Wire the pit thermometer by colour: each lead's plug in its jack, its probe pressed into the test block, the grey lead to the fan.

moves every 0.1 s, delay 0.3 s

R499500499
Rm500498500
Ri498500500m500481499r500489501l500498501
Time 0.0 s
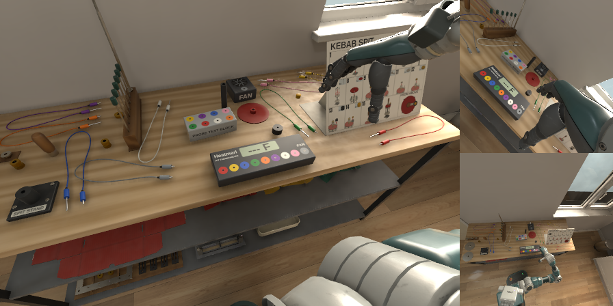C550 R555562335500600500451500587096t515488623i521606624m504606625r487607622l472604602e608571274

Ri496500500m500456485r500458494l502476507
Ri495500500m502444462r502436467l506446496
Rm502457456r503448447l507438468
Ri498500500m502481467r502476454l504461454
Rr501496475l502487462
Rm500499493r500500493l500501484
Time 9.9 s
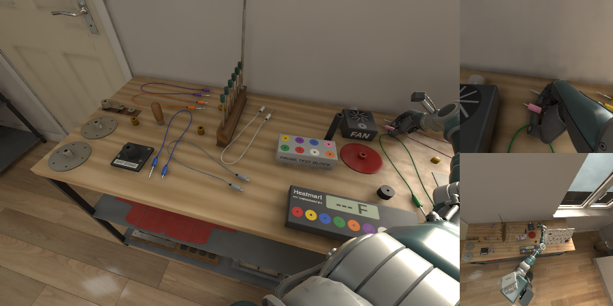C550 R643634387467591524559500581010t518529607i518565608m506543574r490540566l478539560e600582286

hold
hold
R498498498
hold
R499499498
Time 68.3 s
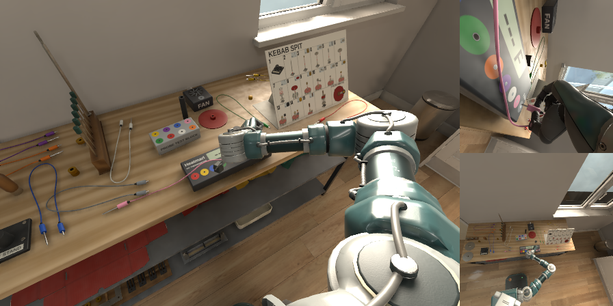C550 R523631376576559527467500595001t518534607i520556609m507545563r490543555l478542551e572575321

R498502499
R499501498
R499501498
hold
R499501499
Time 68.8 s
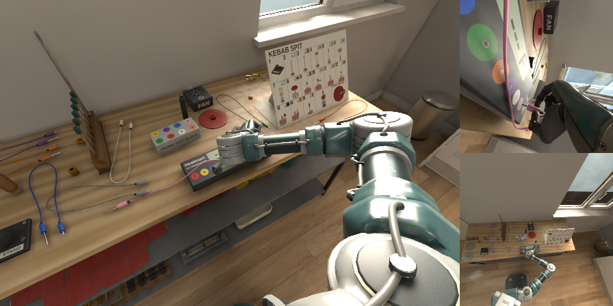C550 R522632375576559527467500595001t518534607i520556609m507545563r490543555l478542551e571576321

R499502498
R500499499i500492495
Rt502510495i501491494
hold
hold
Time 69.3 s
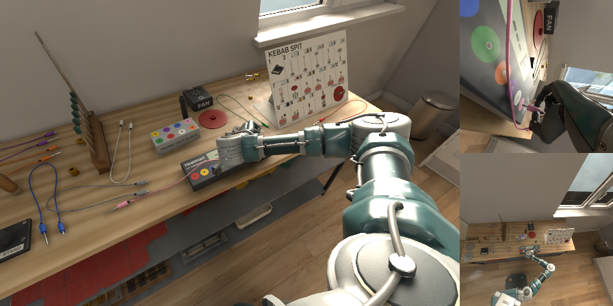C550 R522633375576559527467499595001t517534606i520556609m507545563r490543555l478542551e571576321

hold
hold
Rt501508496i500492496
hold
R500499499
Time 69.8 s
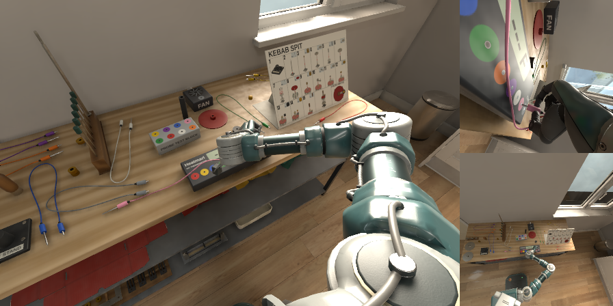C550 R522632375576559527467500595001t518534607i520556609m507545563r490543555l478542551e571576321

R500497499
R499497499
R498498499
hold
R499500499
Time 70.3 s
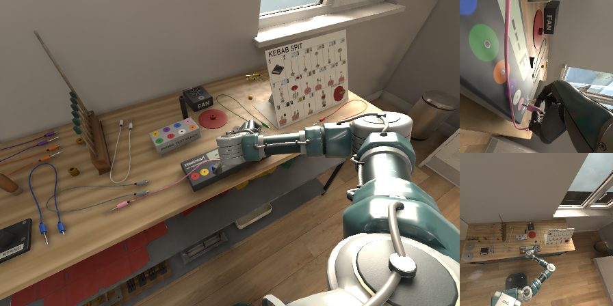C550 R522632375576559527467500594001t518534607i519556609m507545563r490543555l478542551e571576321

R499501498
hold
R499501498
R499501499
R499502499
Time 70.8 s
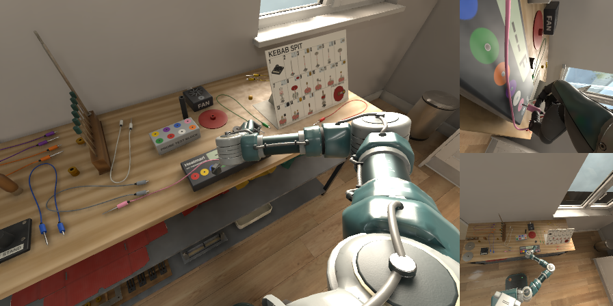C550 R522632375576559527467500594001t518534607i519556609m507545563r490543555l478542551e570576321

hold
R499502498
R500499499
Rt502509496i501491495
R500499499
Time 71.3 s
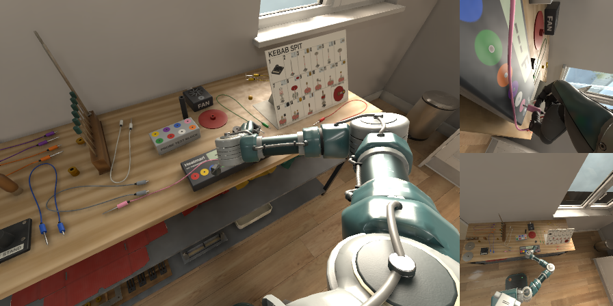C550 R522633375576559527467500595001t517534607i519556609m507545563r490543555l478542551e570577321

hold
hold
hold
Rt502508496i501492496
R499500498
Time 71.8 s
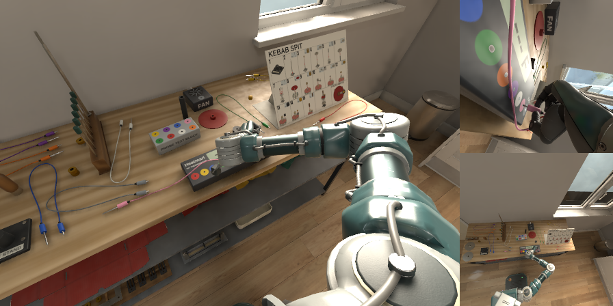C550 R522633375576559527467500594001t517534607i519556609m507545563r490543555l478542551e570577321

R498500497
R496500496t502509496i502492495
R495500496
R495500496t502511495i502490494
R496500495t502512494i502489493
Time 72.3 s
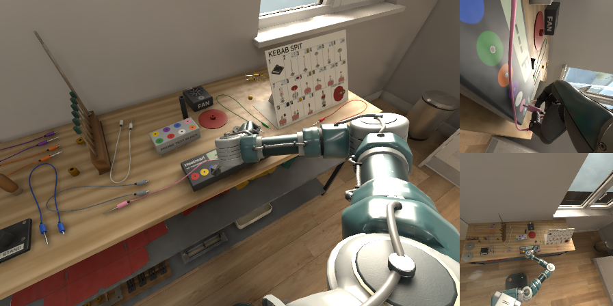C550 R521633375576559527467500595001t517534607i518556609m507545563r490543555l478542551e570577321

R497501496t502514493i502487492
R497502497t503515492i503486491
R498503497499500499500t503516490i503484489
hold
hold
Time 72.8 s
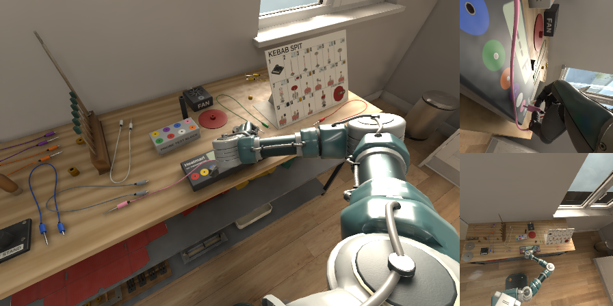C550 R520633374576559527467499595001t517535607i519556609m507545563r490543555l478542551e569577321

hold
R499501498
R499500498t503523485i505478483r500500501
Rt504526482i506476480
R499501497500499501500t504527481i506475479
R498502497
R498504497
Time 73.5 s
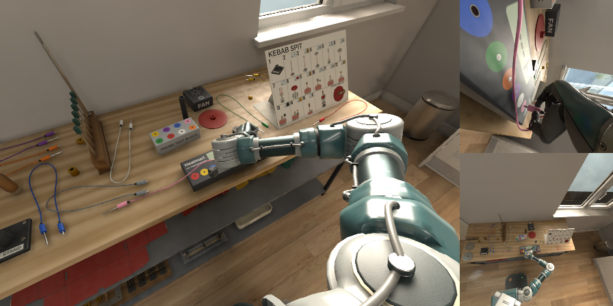C550 R520633374577559526468500595001t518535607i518556609m507545563r490543555l478542551e568578322

R498506497
R498507497
R499507497i507474478
R499506497
R499507497
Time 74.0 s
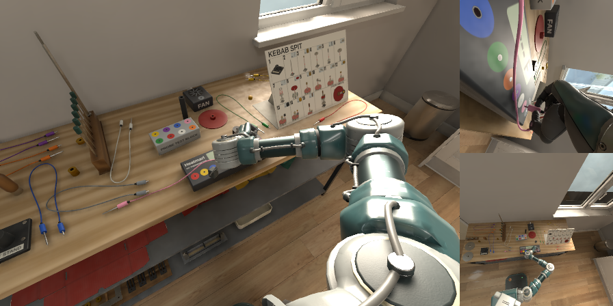C550 R520634374576559527467499594000t517536607i518557609m507545563r490543556l478542551e569578322

R499508497
R500508497
R500508497
R500509497
R500509497
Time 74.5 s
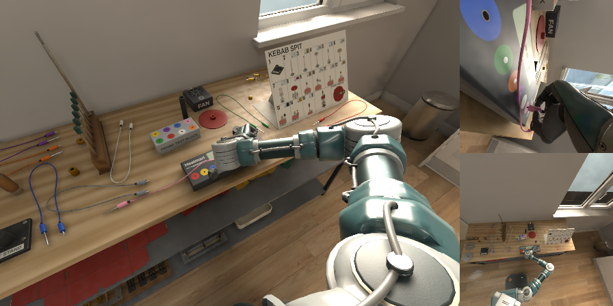C550 R519635374576559527467499594000t515536606i518557610m507545563r490543556l478542551e568579322

R500510497
R500511497
R500509497
R500510497498500500500
hold
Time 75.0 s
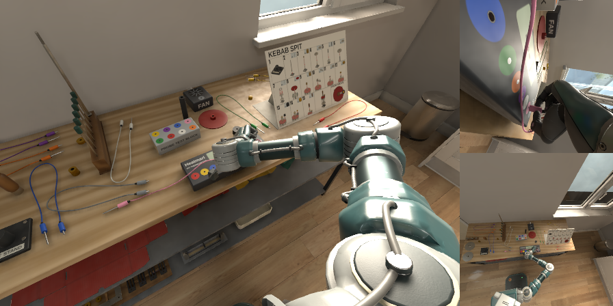C549 R519636374576559527467499594000t515536606i518557609m507545563r490543556l478542551e568579322

hold
R500504498t505520487i505478485
R500500499t502507496i502492496
R500499499t500499500i500501500
Rt500499500
